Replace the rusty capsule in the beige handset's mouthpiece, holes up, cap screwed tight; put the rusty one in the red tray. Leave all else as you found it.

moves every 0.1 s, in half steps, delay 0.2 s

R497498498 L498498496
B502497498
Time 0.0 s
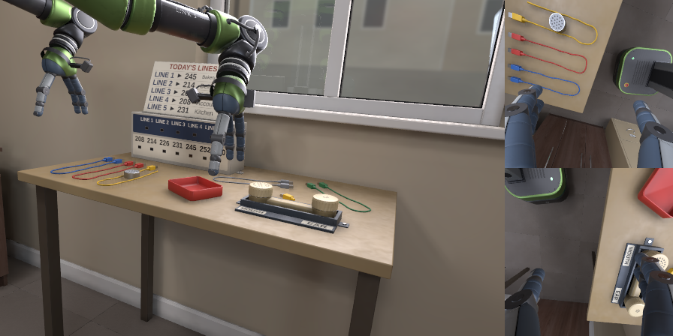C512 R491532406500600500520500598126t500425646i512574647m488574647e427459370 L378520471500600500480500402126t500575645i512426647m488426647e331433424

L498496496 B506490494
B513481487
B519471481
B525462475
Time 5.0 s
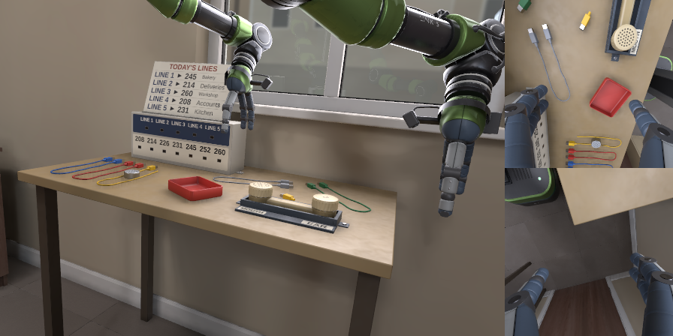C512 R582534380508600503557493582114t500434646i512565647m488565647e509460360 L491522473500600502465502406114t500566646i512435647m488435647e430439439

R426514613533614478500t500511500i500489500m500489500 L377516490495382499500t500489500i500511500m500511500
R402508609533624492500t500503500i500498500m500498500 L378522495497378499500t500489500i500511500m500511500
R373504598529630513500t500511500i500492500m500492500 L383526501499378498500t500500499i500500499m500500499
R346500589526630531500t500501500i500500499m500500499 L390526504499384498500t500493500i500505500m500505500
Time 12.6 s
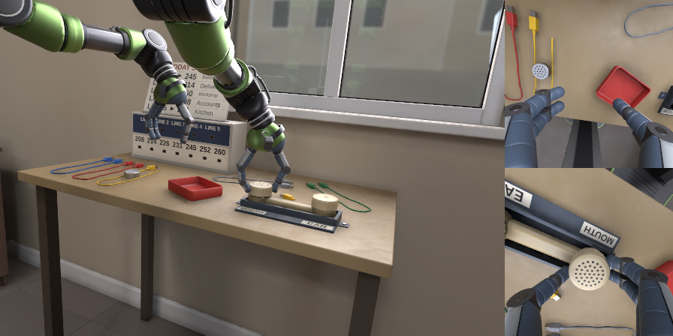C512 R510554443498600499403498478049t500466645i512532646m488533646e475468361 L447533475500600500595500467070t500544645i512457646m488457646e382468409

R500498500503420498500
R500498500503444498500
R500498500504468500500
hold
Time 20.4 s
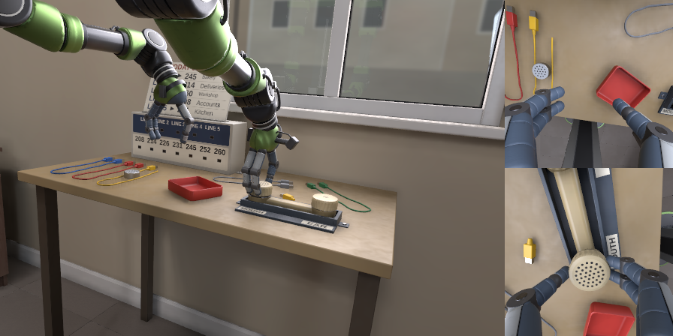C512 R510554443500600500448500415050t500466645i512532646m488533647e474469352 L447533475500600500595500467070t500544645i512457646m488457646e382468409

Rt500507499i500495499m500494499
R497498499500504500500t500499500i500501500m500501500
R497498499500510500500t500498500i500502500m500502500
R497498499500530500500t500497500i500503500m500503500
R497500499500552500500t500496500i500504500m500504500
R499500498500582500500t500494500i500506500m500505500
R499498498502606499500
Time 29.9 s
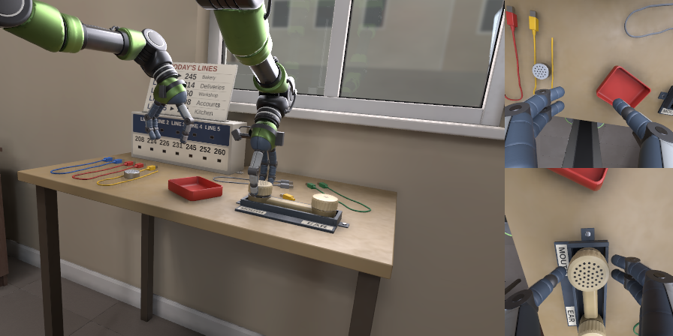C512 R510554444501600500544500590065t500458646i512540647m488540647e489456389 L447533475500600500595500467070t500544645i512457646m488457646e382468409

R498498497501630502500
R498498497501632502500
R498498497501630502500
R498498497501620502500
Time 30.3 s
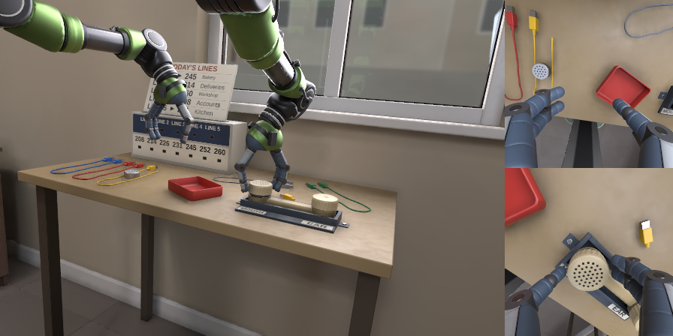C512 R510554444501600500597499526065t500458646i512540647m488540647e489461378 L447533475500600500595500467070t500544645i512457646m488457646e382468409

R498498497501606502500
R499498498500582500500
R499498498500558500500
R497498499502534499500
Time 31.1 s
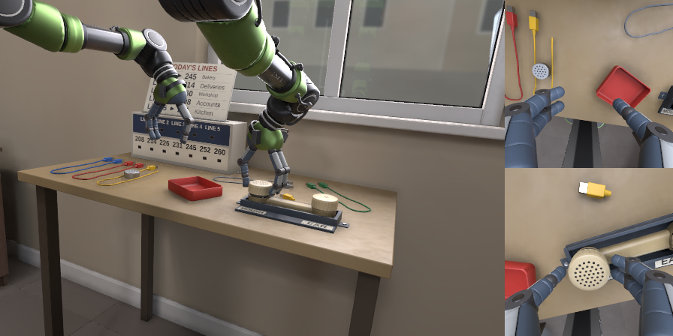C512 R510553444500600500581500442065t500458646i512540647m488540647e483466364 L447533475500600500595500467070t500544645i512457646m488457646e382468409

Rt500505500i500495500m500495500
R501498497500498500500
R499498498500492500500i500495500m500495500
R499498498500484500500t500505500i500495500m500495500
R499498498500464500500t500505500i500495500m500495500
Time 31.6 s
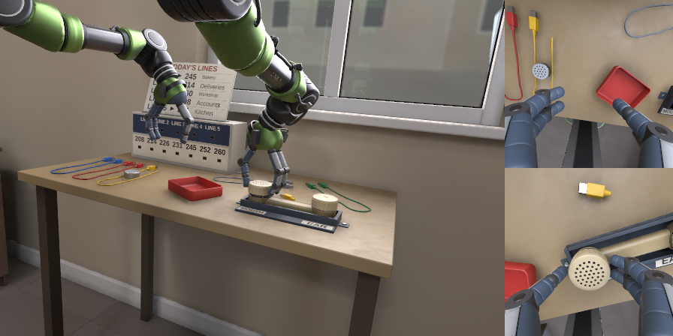C512 R510553444500600500581500442059t500461646i512538647m488537647e483466364 L447533475500600500595500467070t500544645i512457646m488457646e382468409

R499498498500442500500t500505500i500495500m500495500
R499498498500412500500t500501500i500499500m500499500
R499498498500390500500t500511497i500492498m500492498
R499498498500378500500t500521494i500485497m500485497
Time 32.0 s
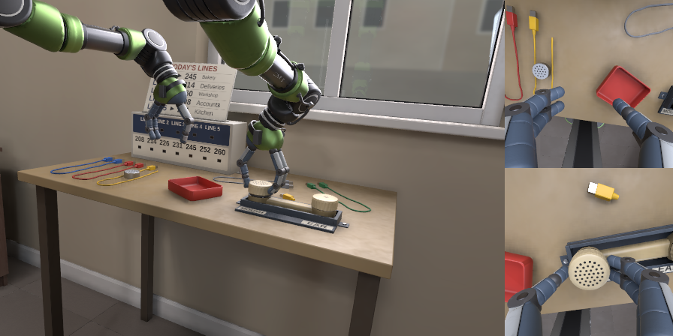C512 R510553443500600500590500457052t500464646i512534647m488534647e484466367 L447533475500600500595500467070t500544645i512457646m488457646e382468409

R499498498498372501500t500528491i500480495m500479495
R499498498498370501500i500480495
R499498498497370499500i500478495m500478495
R496498498497370499500m500478494
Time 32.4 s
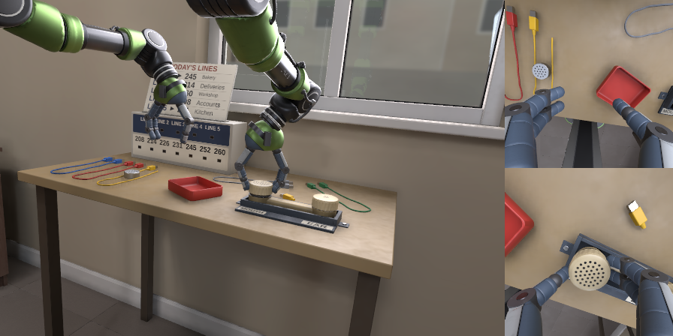C512 R510553444500600501598499521049t500467645i512533646m488533647e489461378 L447533475500600500595500467070t500544645i512457646m488457646e382468409

R496498498500370500500
R496496498498370501500
R498498497498370501500
R499498498499370498500
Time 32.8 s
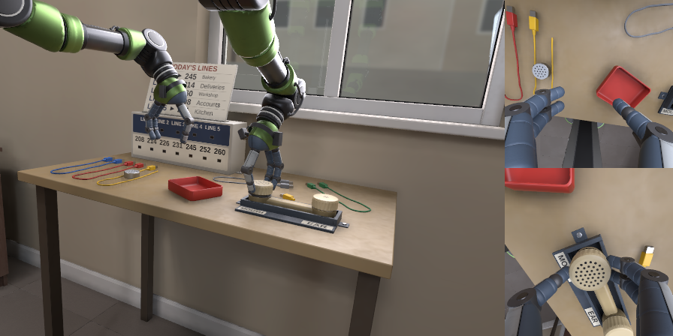C512 R510553444501600500557499582049t500467645i512533646m488533646e489457387 L447533475500600500595500467070t500544645i512457646m488457646e382468409

R497498499499370498500
R496498498499370498500
R496498498500370500500
R496498498500370500500
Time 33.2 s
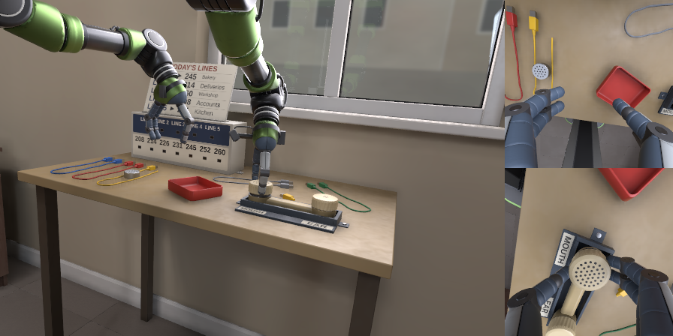C512 R510553443500600500485500599049t500467645i512533646m488533646e484458387 L447533475500600500595500467070t500544645i512457646m488457646e382468409

R496498498502368499500
R496498498502368499500
R496498498502368499500
R496498498502368499500
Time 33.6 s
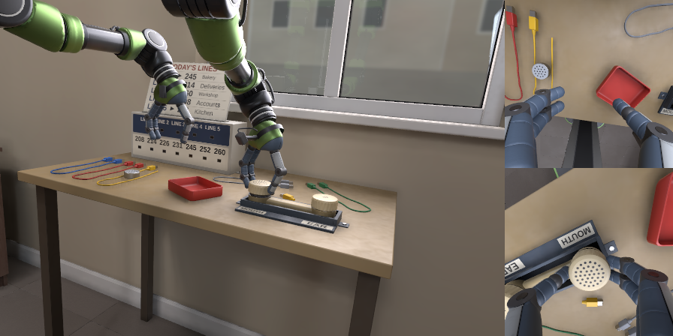C512 R510553443499600500422499562049t500467645i512532646m488532646e479463377 L447533475500600500595500467070t500544645i512457646m488457646e382468409

R496498498503370498500
R497498499503370498500
R497498499504372500500
R497498499503382501500
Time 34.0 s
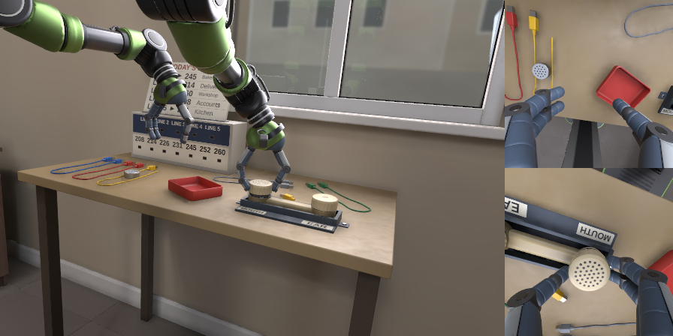C512 R510553443499600499400499492049t500466645i512532647m488532646e475467363 L447533475500600500595500467070t500544645i512457646m488457646e382468409

R497498499503398501500
R497498499504424500500
R499498498504446500500
R499496498
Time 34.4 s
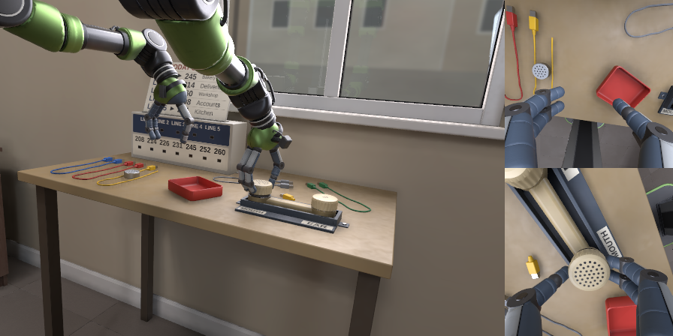C512 R510553443500600498429498430049t500466645i512532647m488532646e474469354 L447533475500600500595500467070t500544645i512457646m488457646e382468409

R499494498503486501500
R497490499
R499488498
R499484498
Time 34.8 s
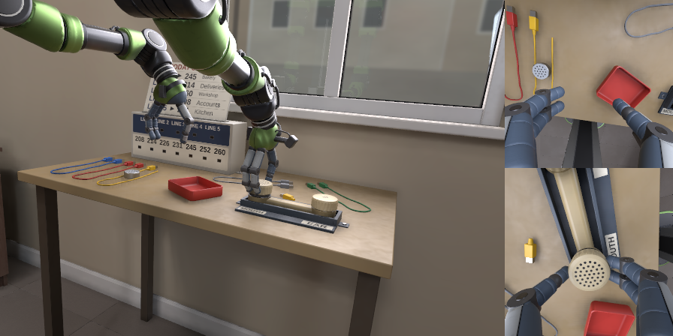C512 R510553443500600500447500415049t500466645i512532647m488532646e474469351 L447533475500600500595500467070t500544645i512457646m488457646e382468409

R499484498
R499486498
R499490498
hold
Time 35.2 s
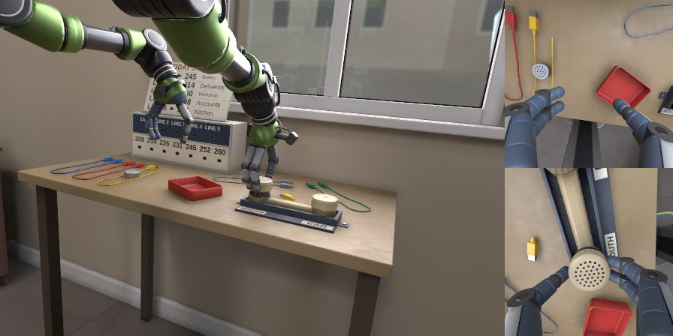C512 R510551443500600500448500415049t500467645i512532647m488532646e473469350 L447533475500600500595500467070t500544645i512457646m488457646e382468409

R499496498
hold
hold
hold
R499480498 L521502488
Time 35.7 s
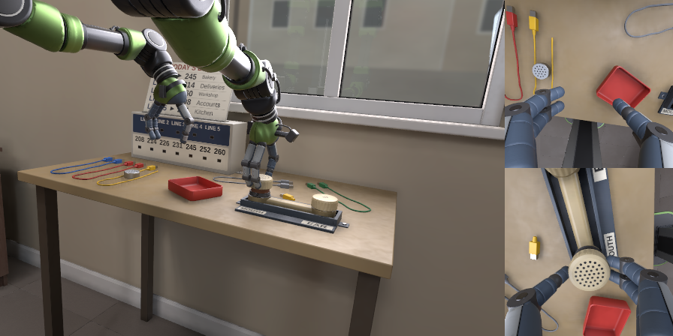C512 R510550443500600500448500415049t500467645i512532647m488532646e473469350 L447533475500600500595500467070t500544645i512457646m488457646e382468409

R502460499 L544506476500496500500
R512446500500502500500 L577512460500494500500
R528446500500506500500 L600518449500490500500
R552460501500512500500 L622520440500488500500
R575474504500518500500 L634522432500488500500
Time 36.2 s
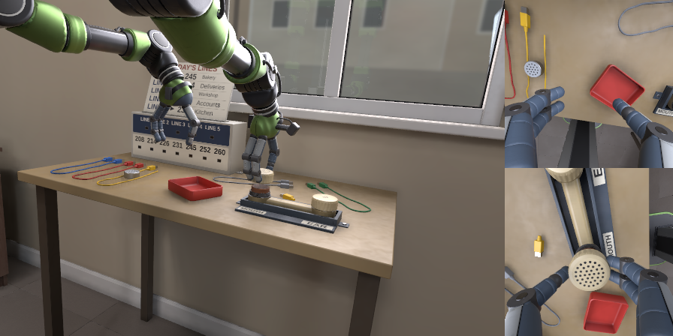C512 R510545443500600500448500415049t500467645i512532647m488532646e473469349 L453534472500600500595500469070t500544645i512457646m488457646e383468410

R602488506500524500500 L641524431501488497500
R621494506500528500500 L641524428501488497500
R631496504500530500500 L641524428501488497500
R631496504499530498500 L640524429501488497500
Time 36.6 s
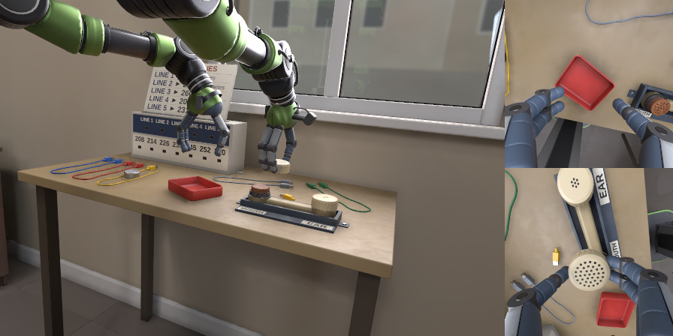C512 R521540444500600500440500420049t500467645i512532647m488532646e475469353 L474538461499600500597501475070t500544645i512457646m488457646e392467412

R620496504499526498500 L627526435501490497500
R603496503499522498500 L610528442
R577496503500518500500 L583524456499496498500
R552496501502512499500 L558518469
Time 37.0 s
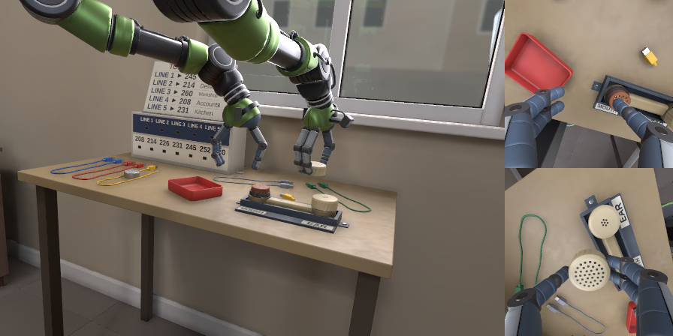C512 R543539445499600500427499431049t500467645i512532647m488532646e483467362 L498542450499600500598501482070t500544645i512457646m488457646e407462415

R528496500501508497500 L531508481
hold
hold
hold
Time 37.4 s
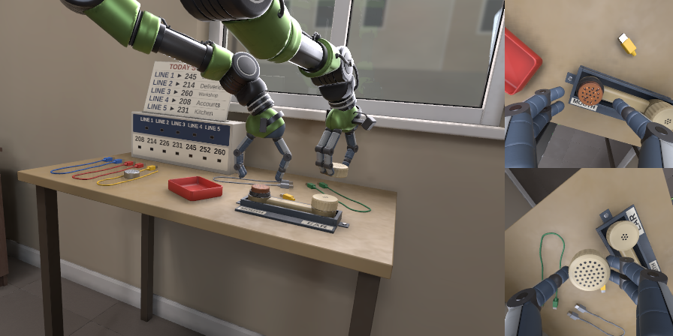C512 R555539445499600500422499438049t500467645i512532647m488532646e489465367 L510546444500600500599500484070t500544645i512457646m488457646e419456416

hold
hold
hold
hold
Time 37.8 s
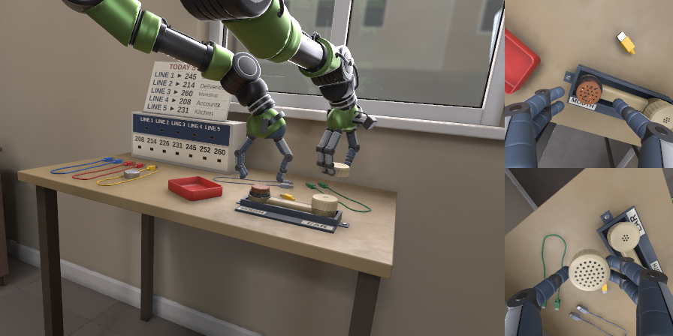C512 R555539445500600500421500438049t500467645i512532647m488532646e489465367 L510546443500600500599500484070t500544645i512457646m488457646e419456416

L497498499
R496496500 L496498500
hold
hold
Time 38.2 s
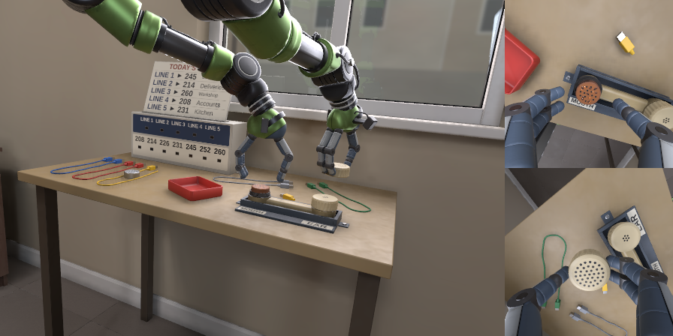C512 R555539445500600500421500438049t500467645i512532647m488532646e489465367 L510546443500600500599500484070t500544645i512457646m488457646e419456416

hold
R498498501 L497514499t500496500i500505500m500504500
L498530501t500495500m500505500
L499538498t500495500i500505500m500505500
R497498499 L497536499t500495500i500505500m500505500
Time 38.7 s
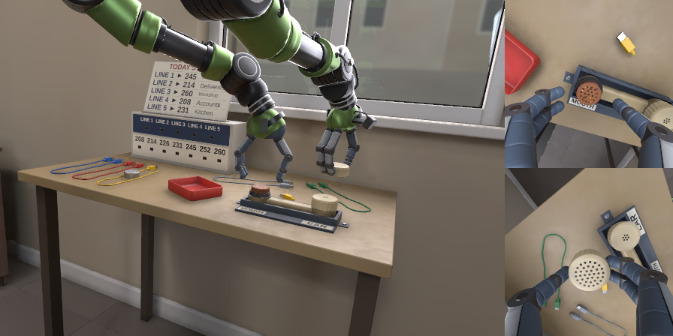C512 R555539445500600500421500438049t500467645i512532647m488532646e489465367 L510547443500600500599500484069t500543645i512457646m488457646e419456416

L497522499t500495500i500505500m500505500
Lt500495500i500505500m500505500
L497500499502500499500t500495500i500505500m500505500
Rt500526493i500479494 Lt500495500i500505500m500505500
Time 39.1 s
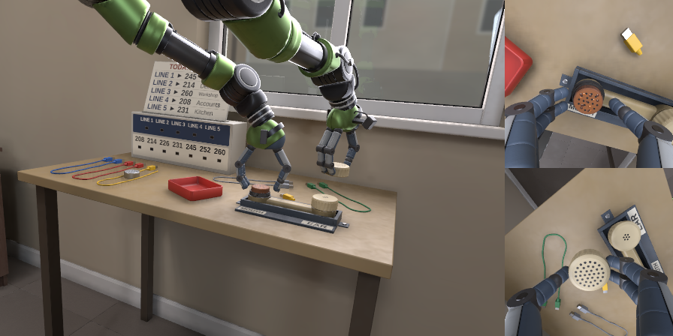C512 R555539446500600500421500438049t500467645i512532647m488532646e489465368 L510553443500600500599500484057t500537645i512464646m488463646e424453418

Lt500495500i500505500m500505500
Lt500495500i500505500m500505500
Lt500495500i500505500m500505500
Lt500495500i500505500m500505500
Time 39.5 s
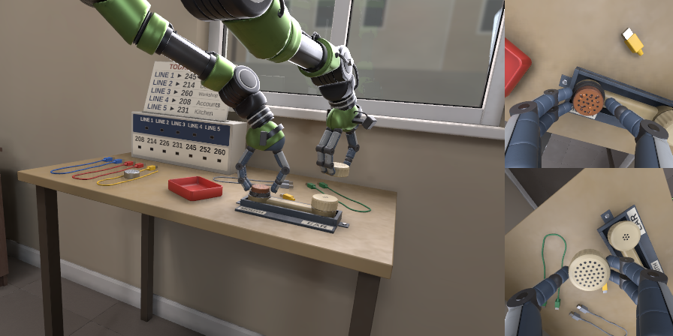C512 R555539445500600500421500438049t500467645i512532647m488532646e489465368 L510553443500600500599500484044t500531646i512470646m488469646e424453418

Lt500495500i500504500m500505500
Lt500499500i500501500m500501500
Lt500494498i500504499m500504499
Lt500489496i500507498m500508498
Lt500486495i500510497m500510497
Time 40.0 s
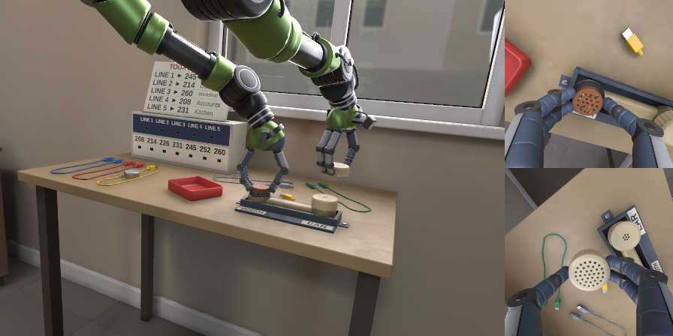C512 R555539445500600500421500438049t500467645i512532647m488532646e489465368 L511553444500600500599500484038t500528646i512473647m488472647e424453418

Lt500488496
Li500511497m500511497
Lt500488497
L497490499
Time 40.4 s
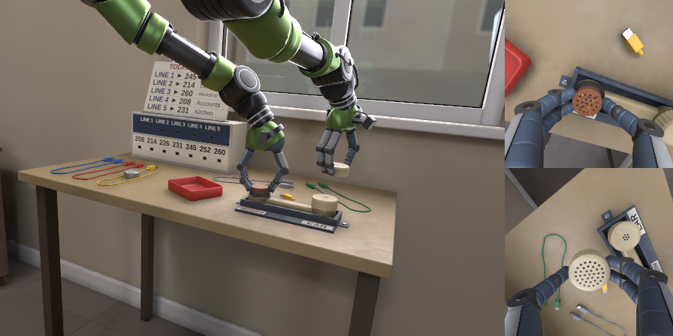C512 R555539445500600500421500438049t500466645i512532647m488532646e489465368 L510553443500600500599500484036t500526645i512473646m488472646e424453418

L497476499
L493460500
L488446503498502501500
L468448510498506501500
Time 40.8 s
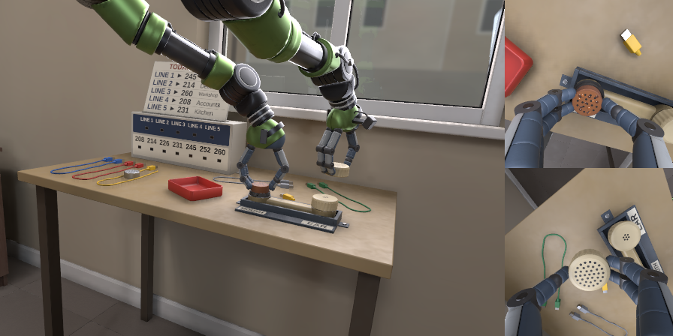C512 R555539446500600500421500438049t500467645i512532647m488532646e489465368 L511551444500600500599500484036t500526645i512473646m488473646e423454418

L446460519500510500500
L416478532500514500500
L392490542500520500500
L373496549500524500500
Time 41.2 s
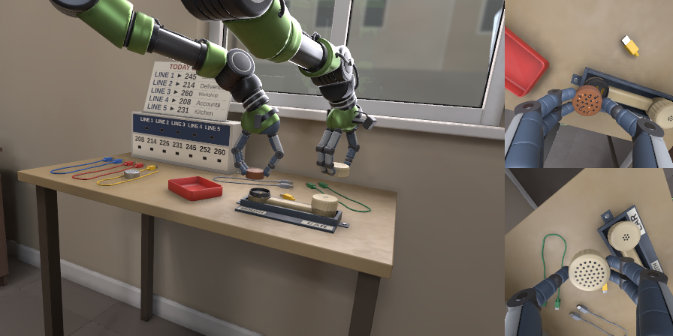C512 R555539445500600500421500438049t500467645i512532647m488532646e489465368 L505544446500600500598500480036t500526645i512473646m488473646e415459416

L363500553500526500500
L367508550500522500500
L382518544501518502500
L406524534
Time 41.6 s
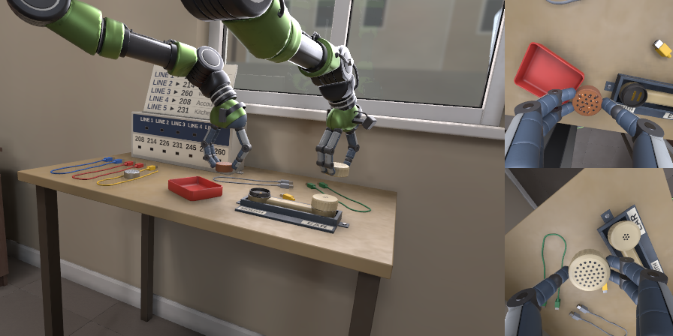C512 R555539446500600500421500438049t500466645i512532647m488532646e489465368 L485543454500600500594500467036t500526645i512473646m488473646e400464414

L433524524501506502500
L458518516
L476512507
hold
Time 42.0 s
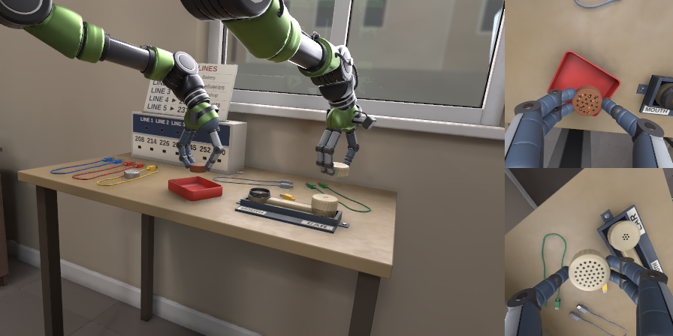C512 R555539446500600500421500438049t500467645i512532647m488532646e489465368 L470547460500600500592500461036t500526645i512473646m488473646e391467412

hold
hold
hold
L502518499
L504540500497500499500
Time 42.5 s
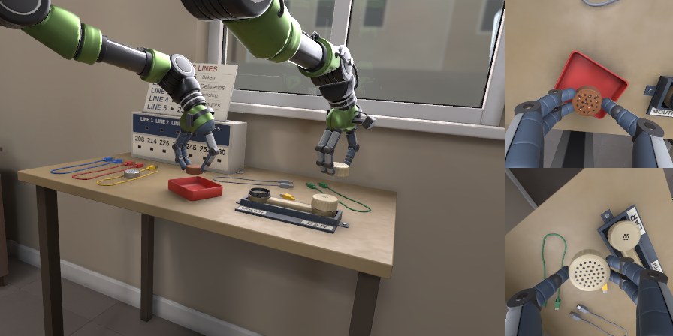C512 R555539446500600500421500438049t500467645i512532647m488532646e489465368 L468548461500600500592500461036t500526645i512473646m488473646e390467412

Ri500478493 L504556500
L502558499
L500548500
L499536498
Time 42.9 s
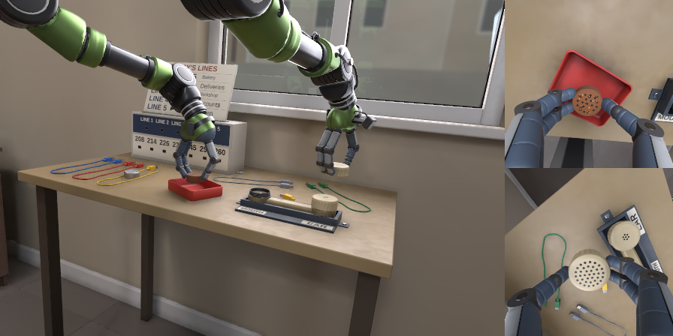C512 R555539446500600500421500438049t500466645i512532646m488532646e489465368 L469555461500600499592500461036t500526645i512473646m488473646e392466414

L499520498
hold
hold
hold
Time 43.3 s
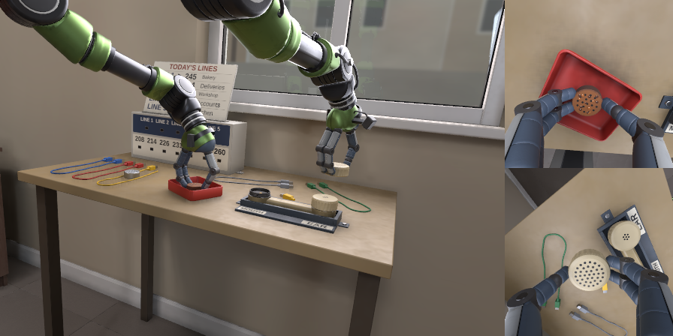C512 R555539446500600500421500438049t500466645i512532646m488532646e489465368 L469561461500600499592500461036t500526645i512473646m488473646e395465417

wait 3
L499500498
hold
hold
L499500498502500499500t500491498i500508498m500508498
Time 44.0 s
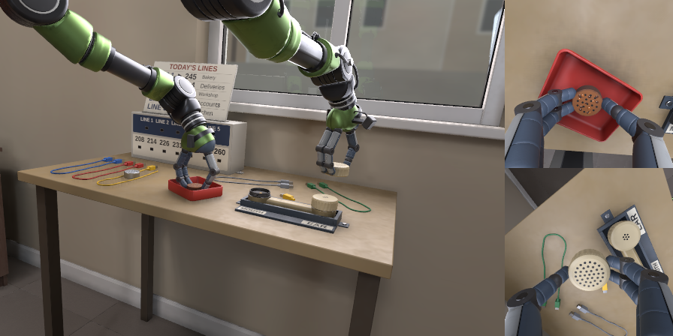C512 R555539446500600500421500438049t500466645i512532646m488532646e489465368 L469561461500600499592500461036t500526645i512474646m488473646e396465417

Lt500497500i500503500m500503500
Lt500501500i500499500m500499500
Lt500502500i500498500m500498500
Lt500503500i500496500m500496500
L497494499t500504500i500496500m500496500
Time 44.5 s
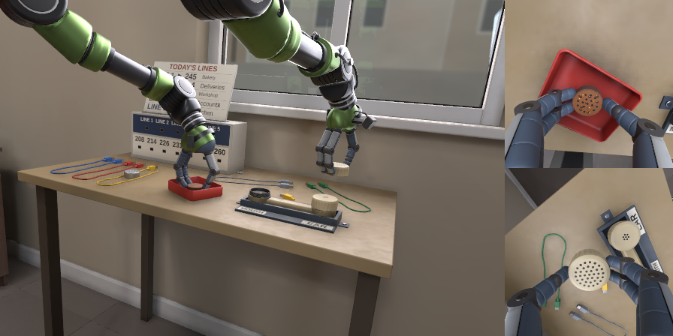C512 R555539446500600500421500438049t500466645i512532646m488532646e489465368 L469561461500600500592500461038t500527645i512473646m488472646e395465417

L497476499t500513500i500488500m500488500
L497456499t500514500i500488500m500488500
L496434500502498499500
L490424503502494499500
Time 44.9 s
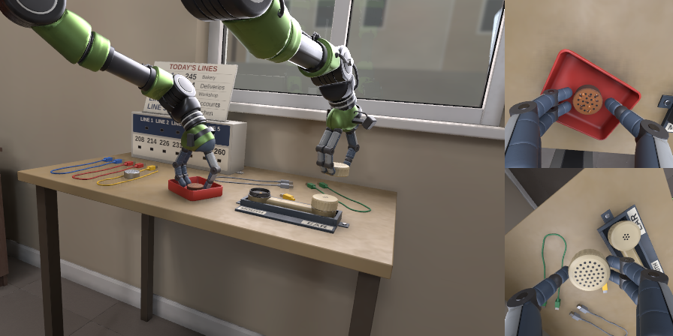C512 R555539446500600500421500438049t500466645i512532646m488532646e489465368 L469559461500600500592500461053t500535645i512466646m488465647e395465416

L474434511500482500500i500497500
L456454520500466500500
L433476532498448501500
L416490542501432502500
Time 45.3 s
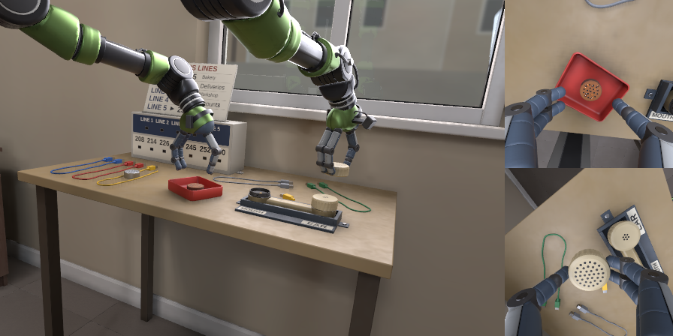C512 R555539445500600500421500438049t500466645i512532646m488532646e489465368 L467548462501600500594500466068t500543645i512458646m488458646e390467412

L395496554501416502500
L379500559501404502500
L370500563500398500500
L371500565502396499500
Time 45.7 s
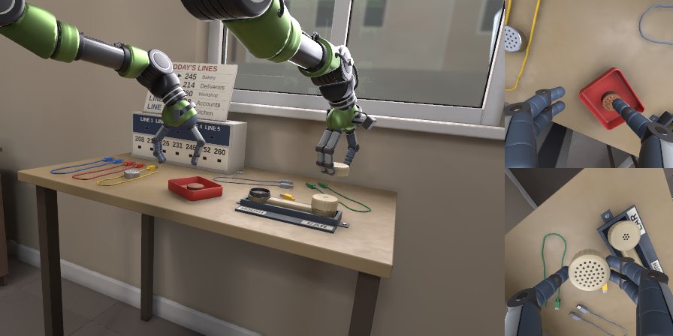C512 R555539446500600500421500438049t500466645i512532646m488532646e489465368 L452546470500600500600500506068t500543645i512458646m488458646e382469406

L379500562503402501500
L389506556503414501500
L404520546501434502500
L421534539501452502500
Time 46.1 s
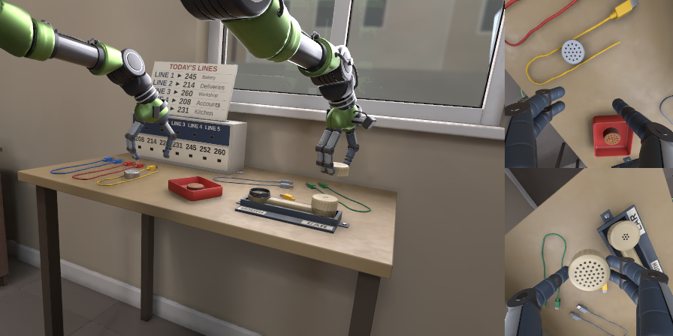C512 R555539446500600500421500438049t500466645i512532646m488532646e489465368 L432546481500600499580500560068t500543645i512458646m488458646e375469399

L440542529501472502500
L460538519
L478526511
L490512503501498502500
